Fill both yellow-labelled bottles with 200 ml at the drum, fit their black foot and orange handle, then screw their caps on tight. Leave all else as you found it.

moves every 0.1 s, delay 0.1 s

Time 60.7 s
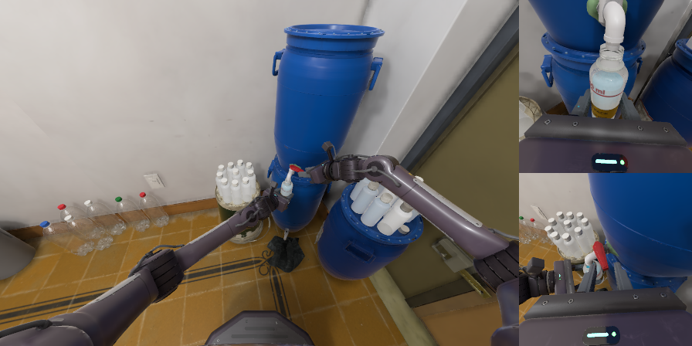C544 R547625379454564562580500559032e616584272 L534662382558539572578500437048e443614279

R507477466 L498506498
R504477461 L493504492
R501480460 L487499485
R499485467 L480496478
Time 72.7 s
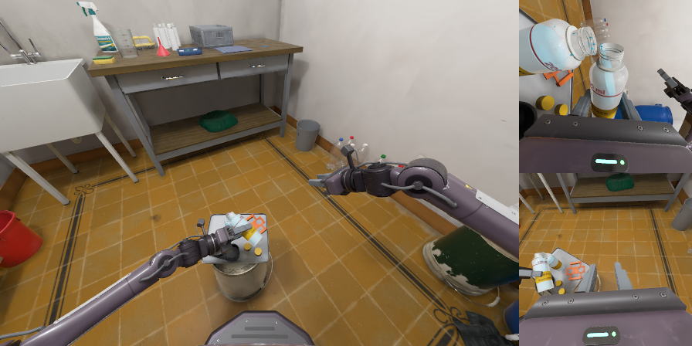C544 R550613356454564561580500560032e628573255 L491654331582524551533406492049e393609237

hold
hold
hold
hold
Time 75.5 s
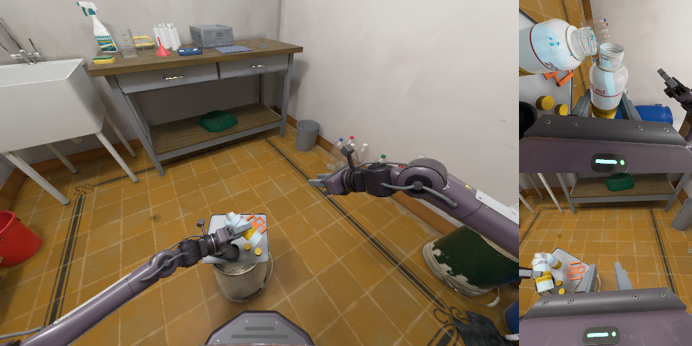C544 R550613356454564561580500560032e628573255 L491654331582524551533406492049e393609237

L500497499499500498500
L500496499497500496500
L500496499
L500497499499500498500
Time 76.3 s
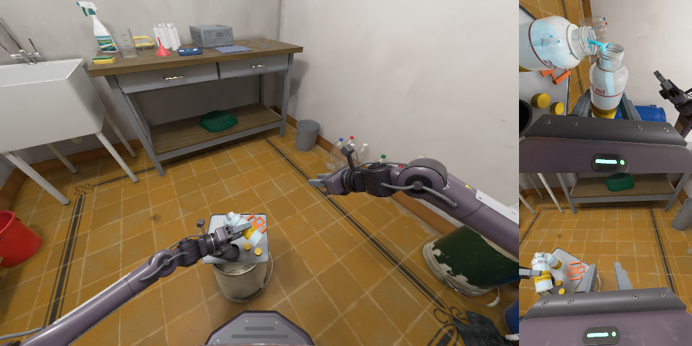C544 R550613356454564561580500560032e628573255 L491653331583522551528404495049e394609237

hold
hold
hold
hold
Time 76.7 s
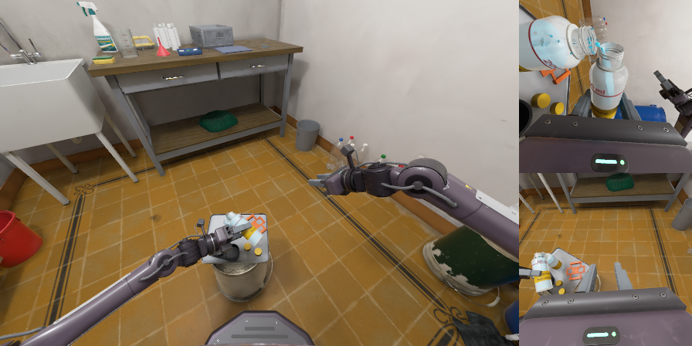C544 R550613356454564561580500560032e628573255 L491653331583522551528404495049e394609237

hold
hold
L499502500502500503500
L499505500505500506500
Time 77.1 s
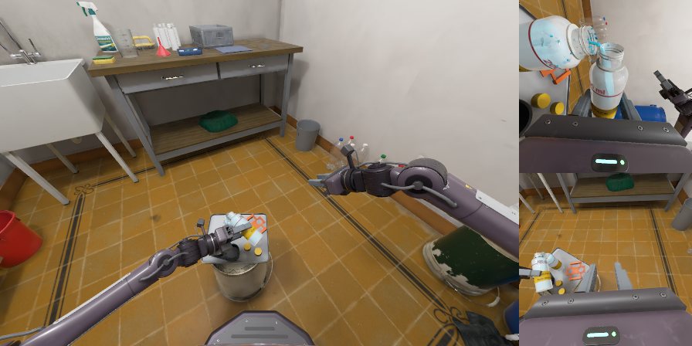C544 R550613356454564561580500560032e628573255 L491653331583522551529404494049e394609237

L498506501507500508500
L498506501508500510500
L498505501508500509500e502502499
L498504500506500507500
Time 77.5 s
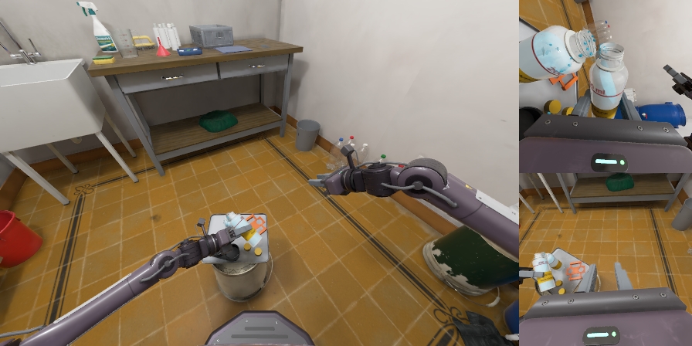C544 R550613356454564561580500560032e628573255 L491656332580528553542410484049e393608238

L498503500504500504500
L499501500502500502500
L500500500501500501500
hold
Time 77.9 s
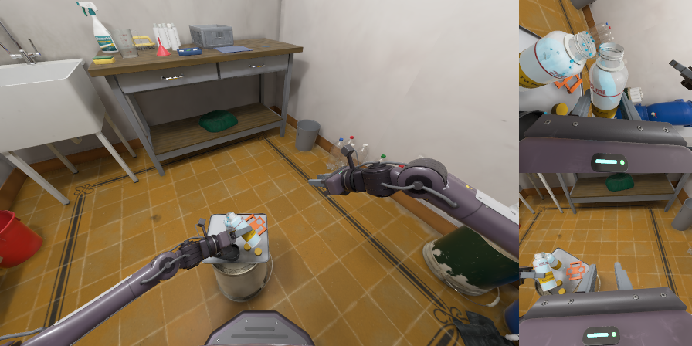C544 R550613356454564561580500560032e628573255 L490658332578530555547414480049e394609237

hold
hold
hold
hold
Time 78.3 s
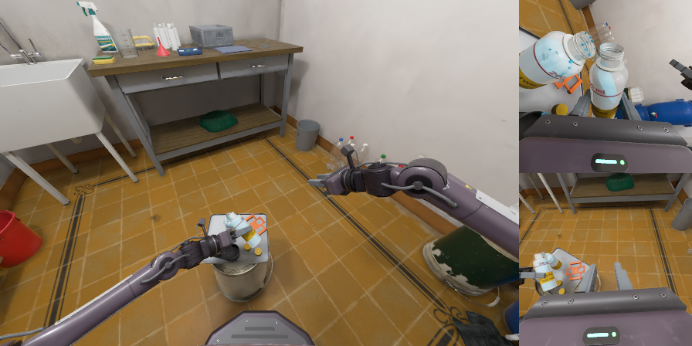C544 R550613356454564561580500560032e628573255 L490658332578530555547414480049e394609237

hold
R492505497501500501529 L499499499503500503500
R484513494 L499500498505500506500
R475521490502499501500 L501500497507500509500
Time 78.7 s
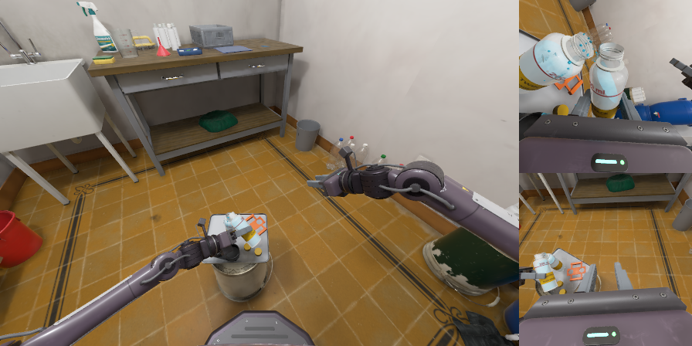C544 R547615356454564562580500560032e628573255 L490658332577531556550416477049e393609237

R469525489504499502500 L503500497510500511500
R465529487504499503500 L504500496511500513500
R464530486504499503500 L502501494511500513500
R463530486504499503500 L490498490510499512500
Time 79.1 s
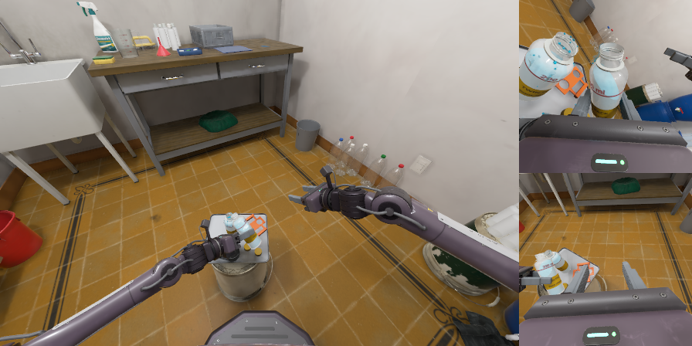C544 R533627351451559564579500561061e625580256 L492658331571536561564431466049e393608237

R463530487504498503500 L477496484509499512500
R464530487504498503500 L466498486510499513500
R464530486504499503500 L461501490511500513500
R464530486504499503500 L460503493511500513500
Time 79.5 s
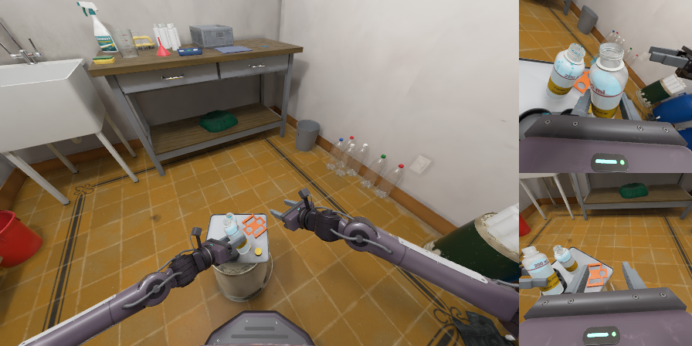C544 R517640345447553566578500563061e619593257 L480658325562540567576451458049e387601232

R464530487504499503500 L459505495511499513500
R464530487504499503500 L459505496510499513500
R464531486504499503500 L459505496510499514500
R464530486504499503500 L460504496511499513500
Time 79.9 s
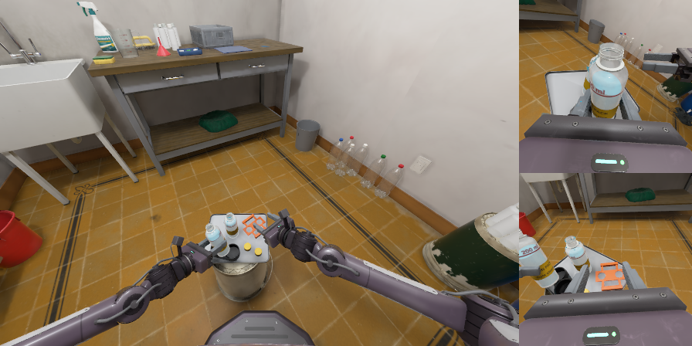C544 R501654339443547568577500564061e609606256 L462661323553541574585475453049e380591229

R464530487503499503500 L461504496510499513500
R465529489503499503500 L467503497508499511500
R467527492503499502500 L477502498506500508500
R475520499502499502500 L489501498504500504500
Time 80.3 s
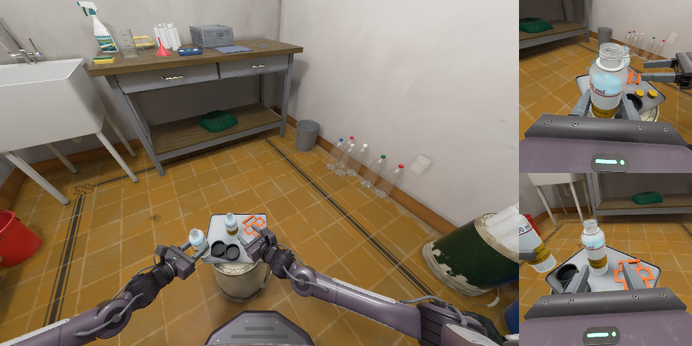C544 R485668334440541569576500565061e595617256 L447662322545540580588497452049e377583228

R483512505 L496500499
R492505505501500500500
L501498500
hold
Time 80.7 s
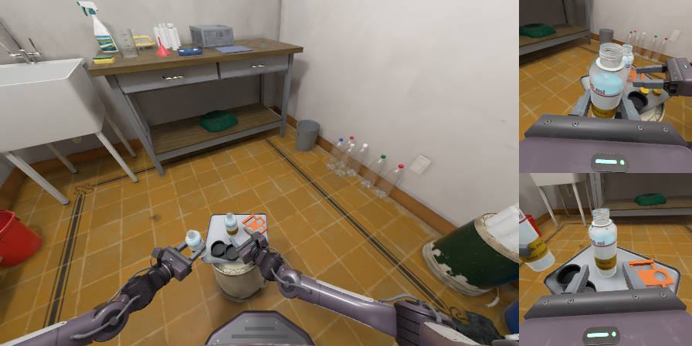C544 R479673336440539570575500566061e586621257 L445663321544539581588500452048e377582227

hold
hold
hold
R501500500
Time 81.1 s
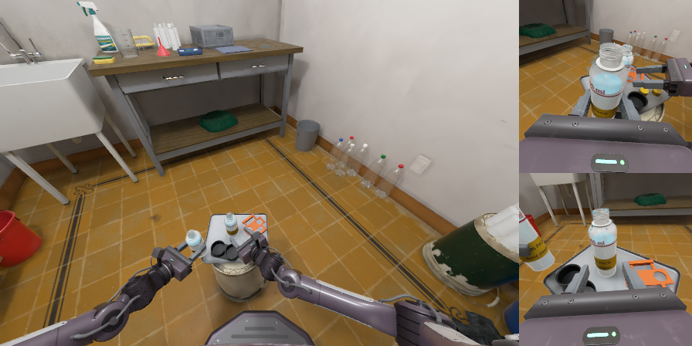C544 R479673336440539569575500566061e586621257 L445663321544539581588500452048e377582227

R502500501
R502500501 L501498499
hold
L501499499
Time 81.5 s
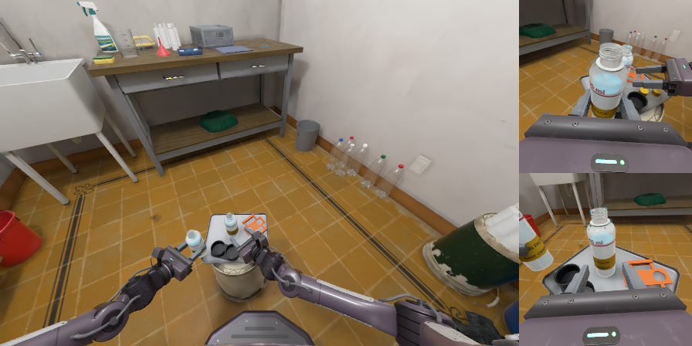C544 R479673336440539570575500566061e586621257 L445663321545539581588500452048e377582227

hold
hold
L506499502
L514500504
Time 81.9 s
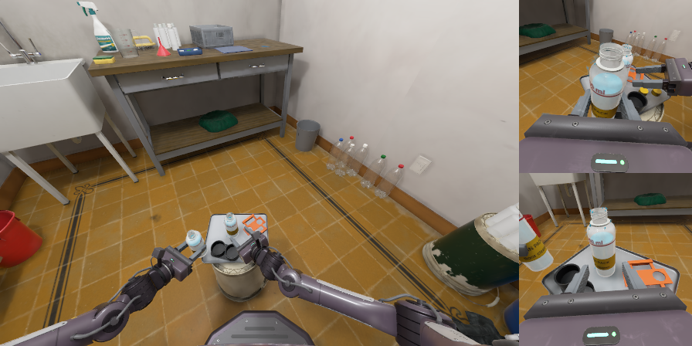C544 R480673336440539569575500566061e586621257 L445663321544539581588500452048e377582227

L522501507
L529501510
L528501509
L522501507
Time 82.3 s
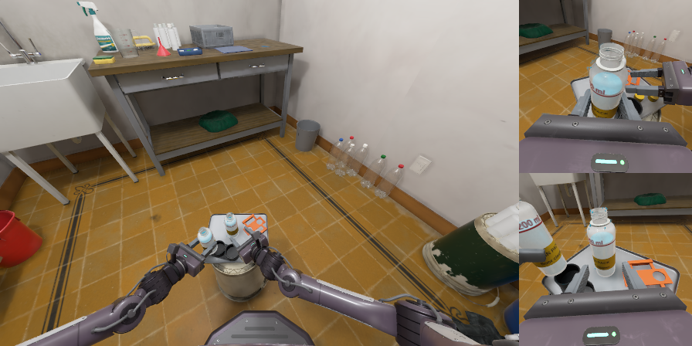C544 R479673336440539569575500566061e586621257 L456664325544539581588500452048e380590227

L513502503
L505505500
L500507499
L500507500
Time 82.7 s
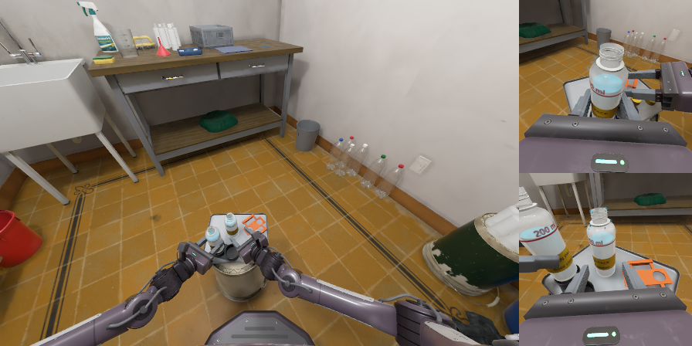C544 R479673336440539569575500566061e586621257 L460666327544539581588500452048e384596228

L500507500
L500508499
L501508499
L501509499
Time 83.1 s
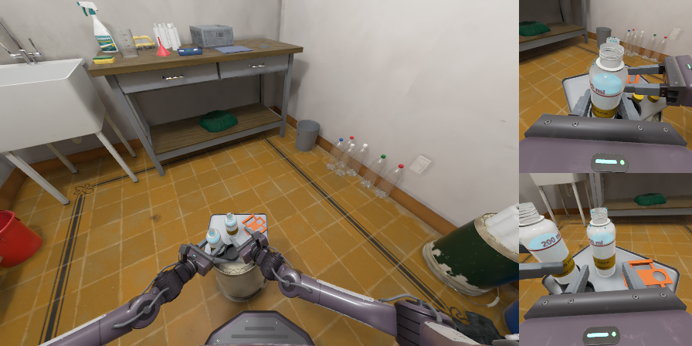C544 R479673336440539569575500566061e586621257 L460670327545539581588500452048e385598228

L500509499
L500508499
L501504499
L500502499
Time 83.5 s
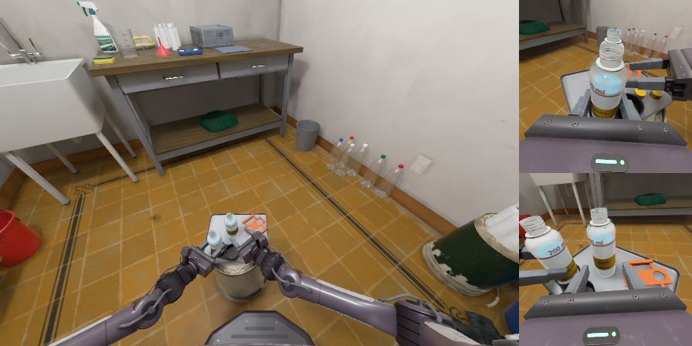C544 R479673336440539569575500566061e586621257 L460674327545538581588500452048e387601228

hold
hold
L500499500500500500500
hold
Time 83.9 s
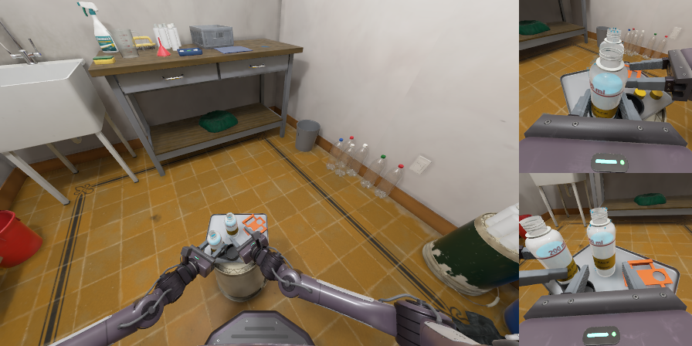C544 R479673336440539570575500566061e586621257 L460674327545538581588500452048e387601228

hold
hold
L501499499500500500512
hold
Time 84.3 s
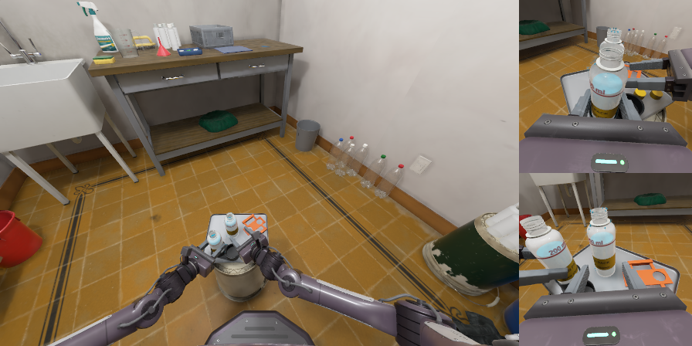C544 R479673336440539569575500566061e586621257 L460674327545538581588500452048e387601228

hold
hold
hold
hold
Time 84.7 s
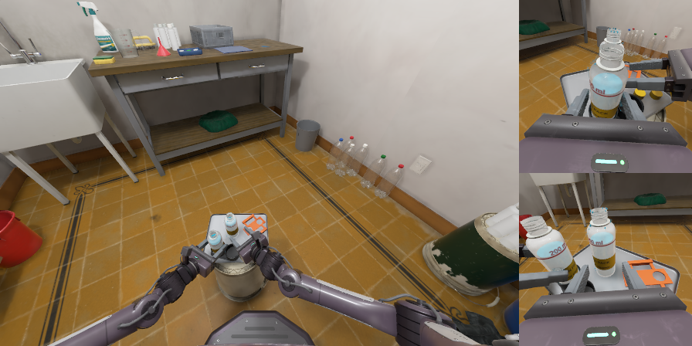C544 R479673336440539569575500566061e586621257 L460673327545538581588499452060e387601228

hold
hold
L495500490500500501500
L489499480499500501491
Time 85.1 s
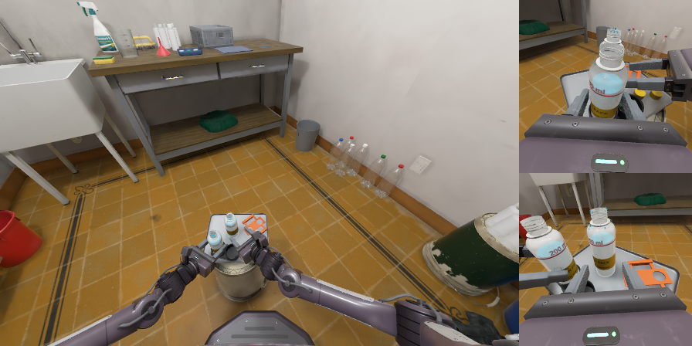C544 R479673336440539569575500566061e586621257 L460673327545538581588500452060e387601228

L487488475497502503500
L487474476494504505500
R501499500 L493462484491506508500
L498454493489508510500
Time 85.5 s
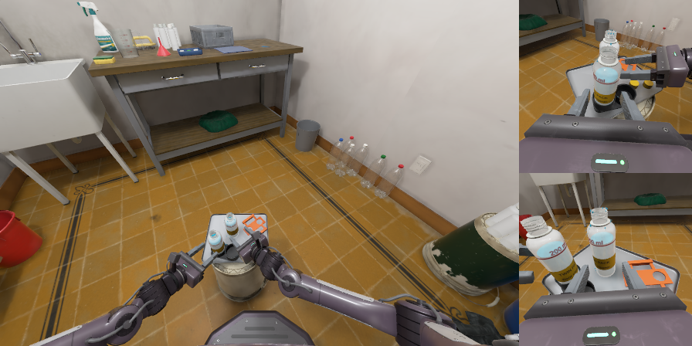C544 R479673336440539570575500566061e586621257 L454666316545547576586501448051e379588226

L501452503488508510500
L502455511488508510500
L501465521488508509500
L499476529489507509500
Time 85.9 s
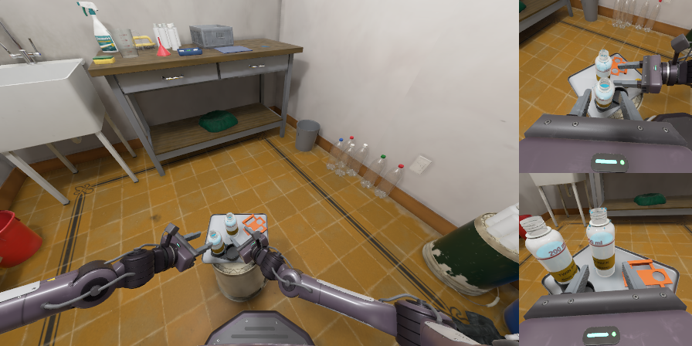C544 R480673336440539570575500566061e586621257 L454647319545566560578503438051e372564235

L497482535490506509500
L497485536490506509500
L498487537489507509500
L500489539488507509500
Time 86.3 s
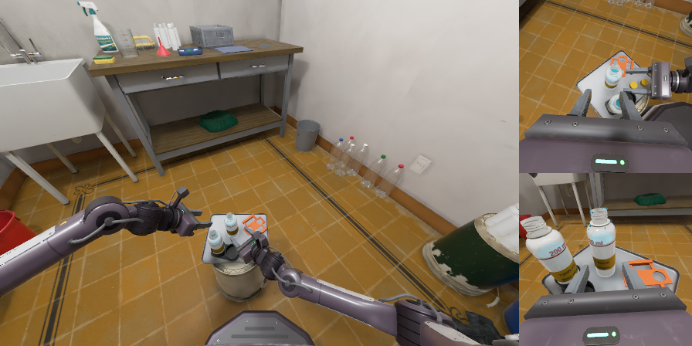C544 R480673336440539570575500566061e587621257 L453639335541580545572503430051e376579243

L502491538489507509500
L504499527493506507500
L505507516496503504500e515498526
L503507506e506496512
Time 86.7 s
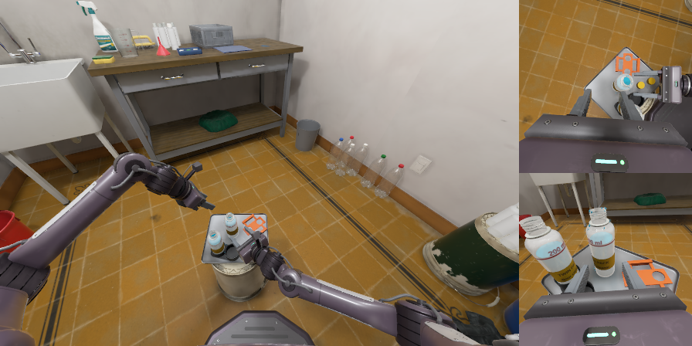C544 R479673336440539569575500566061e586621257 L454638349535589530565500424051e389589267

L501502502500500501500
hold
hold
R494501506
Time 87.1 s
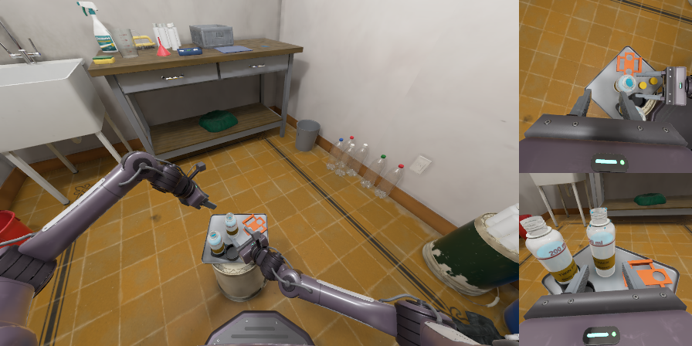C544 R479673336440539569575500566061e586621257 L454639350534589529565500424051e391588270

R487504513
R482504518
R482503519
R486501515
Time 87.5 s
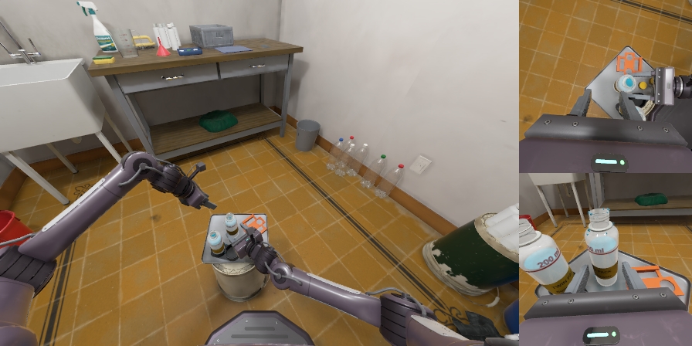C544 R473675342440539570575500566061e580622260 L454639350534589529565500424051e391588270

R492500509
R497500504
hold
hold
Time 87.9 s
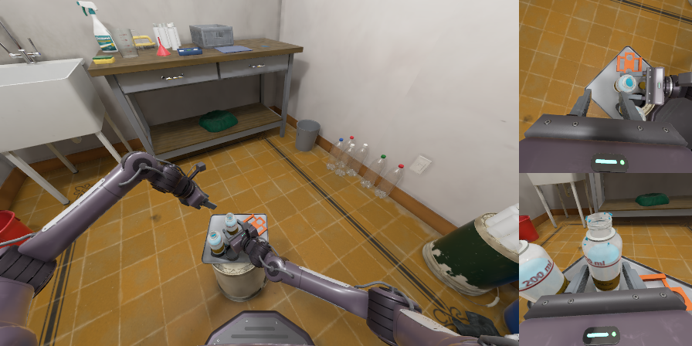C544 R470676346440539569575500566061e575622263 L454639350534589529565500424051e391588270

R501499499500500500485
hold
hold
hold
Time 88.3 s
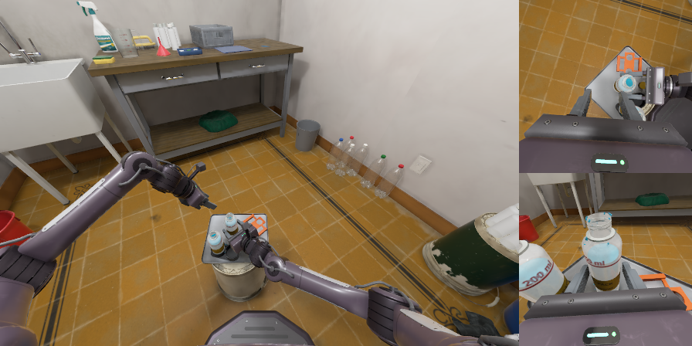C544 R470676346440539569575500566061e575622263 L454639350534589529565500424051e391588270

hold
hold
hold
R500499500500500500495
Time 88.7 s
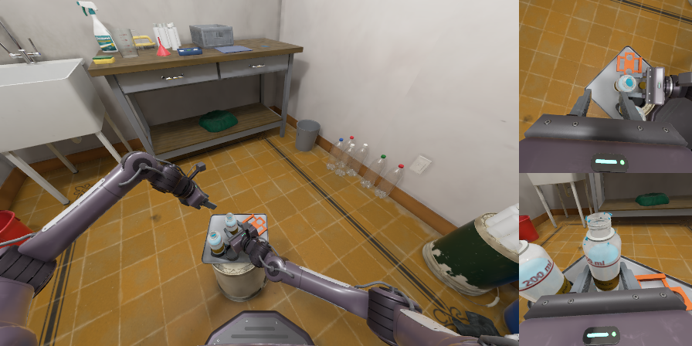C544 R470676346440539569575500566049e575622263 L454639350534589529565500424051e391588270

hold
hold
hold
R501495500
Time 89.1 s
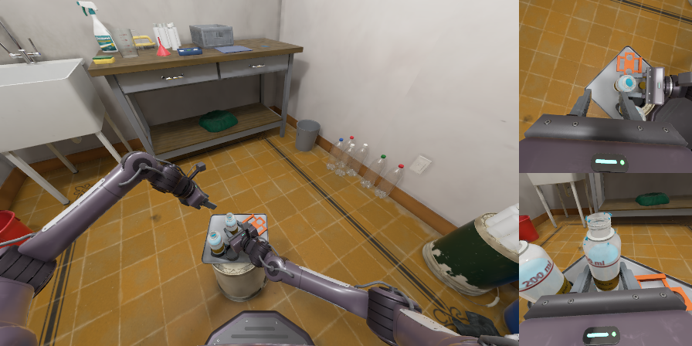C544 R470676346440539569575500566049e575622263 L454639350534589529565500424051e391588270

R501489499
R503481496
R508477491
R517479481
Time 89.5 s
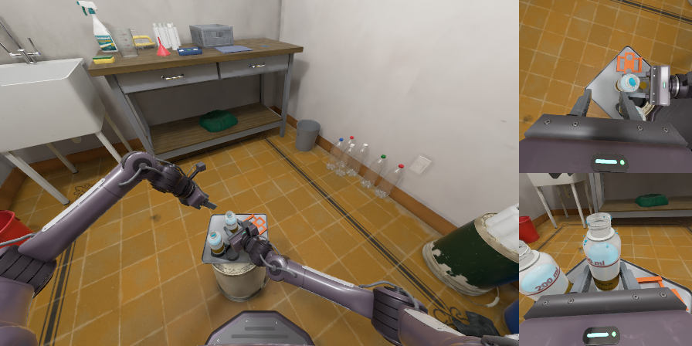C544 R471670344440540569575500566049e577622263 L454639350534589529565500424051e391588270

R525483473
R527489470
R525492472
R520495478
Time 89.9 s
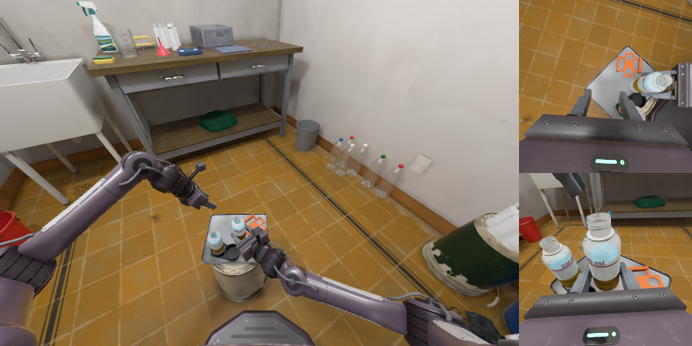C544 R481664333440540569575500566049e590619257 L454639350534589529565500424051e390588270

R514496485500501501500
R507497493
hold
R500499499
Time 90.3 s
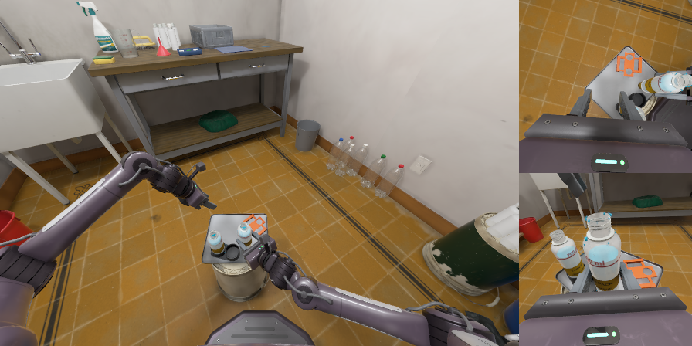C544 R486663328440539570576500565049e597617253 L454639350534589529565500424051e390588270

hold
R500499499
hold
hold
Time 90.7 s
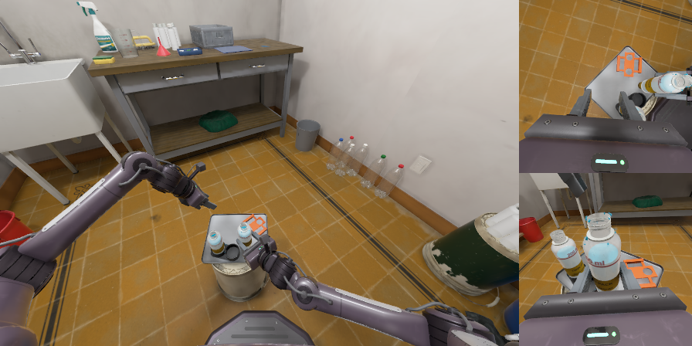C544 R486663328440539570576500565049e597617253 L454639350534589529565500424051e390588270

R494499492501499500500 L507494506e504496509
R486499484 L514489515e508489520
R477500480500499500500 L520483524e514484529
R471501483500499500500 L525479530e519477535
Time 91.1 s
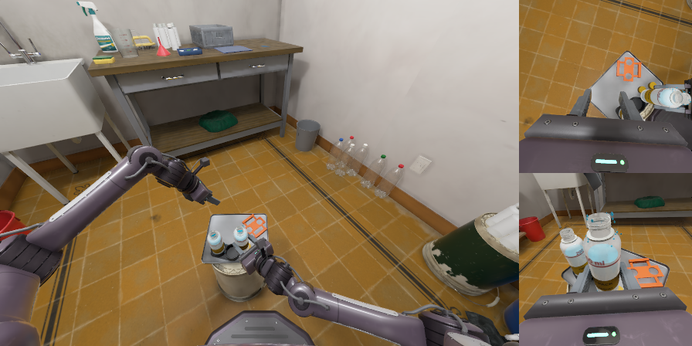C544 R482663324439539569575500566049e595618252 L458636355534589529565500424051e392586274

R474502495 L530478533e524471538
R483503507500499501500 L531482532e526472534
R492505508 L531500519e523488522
R499506503 L530521502
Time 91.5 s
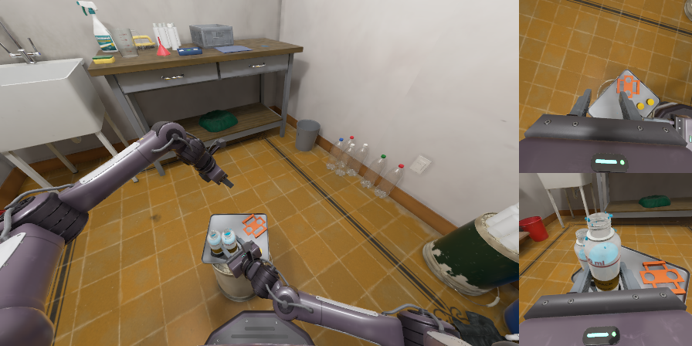C544 R472665323438539568574500567049e587622252 L471628369534589529565500424051e402574290

R500506499 L525535487
R500506499 L519541479
R500507499 L515543476e500527488
R501509499 L514543476
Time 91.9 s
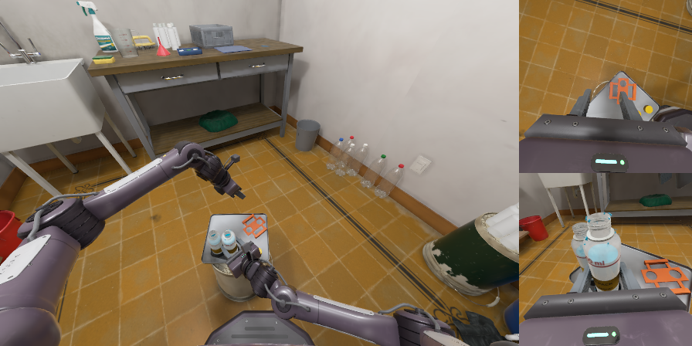C544 R472668323438539568574500567049e585623253 L481645364534589529565500424051e406580291

R501510499 L515543476
R501511499500500499500 L516543477501500500500
R500508500 L515543479
R500507500 L514540482
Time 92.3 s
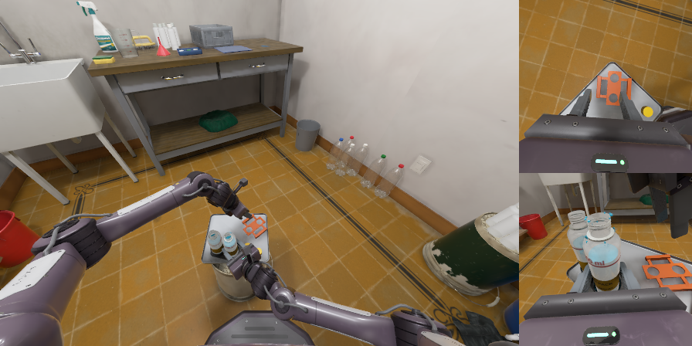C544 R472673323438539568574500567049e584623253 L488664354534589529565500424051e407590286

L512532490
R501501499 L509522497
L505511500
hold
